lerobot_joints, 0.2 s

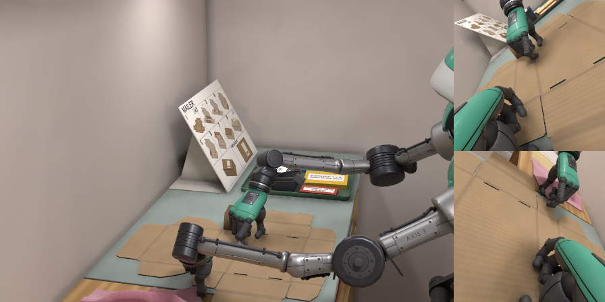R joints 62 23 -45 74 70 -71 -39, 604 -56 -2, 1 0 -100, 34 94 0, 26, tips 16 19 106, 16 76 106, 6 43 74, -10 40 66, -21 39 60. L joints 66 17 -17 44 71 -87 -80, 652 174 1, 4 -19 -98, -17 97 -20, 27, tips 15 -18 106, 16 -76 108, 6 -44 74, -10 -40 66, -22 -39 59. Torso joints 178. Base. Camera 240 1416 736, 26 -91 -31, -96 -27 -1
{"right_j1.pos": 62.5, "right_j2.pos": 22.7, "right_j3.pos": -45.4, "right_j4.pos": 74.1, "right_j5.pos": 69.8, "right_j6.pos": -71.3, "right_j7.pos": -39.4, "right_grip.pos": 27, "right_thumb_x.pos": 15.7, "right_thumb_y.pos": 18.6, "right_thumb_z.pos": 106.2, "right_index_x.pos": 16.3, "right_index_y.pos": 75.9, "right_index_z.pos": 106.5, "right_middle_x.pos": 6.0, "right_middle_y.pos": 43.5, "right_middle_z.pos": 74.5, "right_ring_x.pos": -10.0, "right_ring_y.pos": 40.2, "right_ring_z.pos": 65.9, "right_little_x.pos": -21.4, "right_little_y.pos": 39.0, "right_little_z.pos": 59.7, "left_j1.pos": 66.1, "left_j2.pos": 16.7, "left_j3.pos": -16.5, "left_j4.pos": 43.6, "left_j5.pos": 70.9, "left_j6.pos": -86.7, "left_j7.pos": -80.3, "left_grip.pos": 28, "left_thumb_x.pos": 15.0, "left_thumb_y.pos": -18.0, "left_thumb_z.pos": 106.1, "left_index_x.pos": 16.3, "left_index_y.pos": -76.1, "left_index_z.pos": 107.9, "left_middle_x.pos": 6.2, "left_middle_y.pos": -43.8, "left_middle_z.pos": 74.4, "left_ring_x.pos": -9.7, "left_ring_y.pos": -40.3, "left_ring_z.pos": 66.0, "left_little_x.pos": -21.7, "left_little_y.pos": -39.3, "left_little_z.pos": 59.5, "t1.pos": 177.7, "forward.pos": 0.0, "left.pos": 0.0, "turn_left.pos": 0.0}

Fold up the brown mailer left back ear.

{"right_j1.pos": 62.0, "right_j2.pos": 22.2, "right_j3.pos": -45.8, "right_j4.pos": 72.4, "right_j5.pos": 69.9, "right_j6.pos": -70.7, "right_j7.pos": -40.8, "right_grip.pos": 27, "right_thumb_x.pos": 16.1, "right_thumb_y.pos": 17.9, "right_thumb_z.pos": 106.8, "right_index_x.pos": 16.2, "right_index_y.pos": 76.0, "right_index_z.pos": 107.7, "right_middle_x.pos": 6.0, "right_middle_y.pos": 43.3, "right_middle_z.pos": 74.9, "right_ring_x.pos": -10.0, "right_ring_y.pos": 40.2, "right_ring_z.pos": 65.8, "right_little_x.pos": -21.0, "right_little_y.pos": 38.9, "right_little_z.pos": 60.5, "left_j1.pos": 67.5, "left_j2.pos": 15.1, "left_j3.pos": -16.9, "left_j4.pos": 40.9, "left_j5.pos": 70.5, "left_j6.pos": -85.7, "left_j7.pos": -80.6, "left_grip.pos": 28, "left_thumb_x.pos": 17.0, "left_thumb_y.pos": -18.0, "left_thumb_z.pos": 107.2, "left_index_x.pos": 16.4, "left_index_y.pos": -75.9, "left_index_z.pos": 107.9, "left_middle_x.pos": 6.2, "left_middle_y.pos": -43.9, "left_middle_z.pos": 73.9, "left_ring_x.pos": -9.7, "left_ring_y.pos": -40.3, "left_ring_z.pos": 66.0, "left_little_x.pos": -21.6, "left_little_y.pos": -39.3, "left_little_z.pos": 59.6, "t1.pos": 176.3, "forward.pos": 0.0, "left.pos": 0.1, "turn_left.pos": 0.0}
